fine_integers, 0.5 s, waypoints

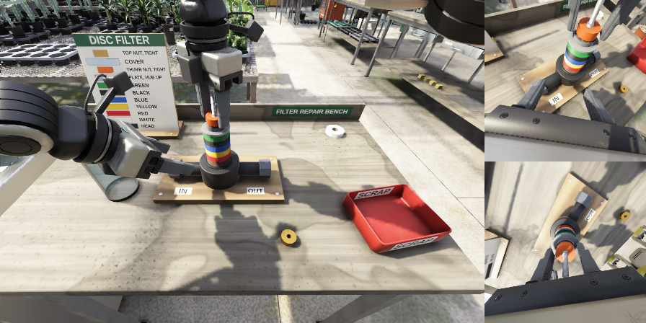R 468 53 187, 0 0 -100, -73 -69 0, 45. L 409 131 130, 50 -49 -71, -70 -71 0, 75. Base. Head 0 43. Camera 123 0 391, 73 0 -69, 0 -100 0
46820,5333,18731,28827,-12449,-34,4452,40893,13130,12986,24667,-10170,10161,7453,0,0,0,-8,7582

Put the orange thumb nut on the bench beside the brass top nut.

46767,5332,18663,24854,-19176,-63,2548,40937,13126,12977,24686,-10097,10098,7453,0,-2,-2,-5,7576
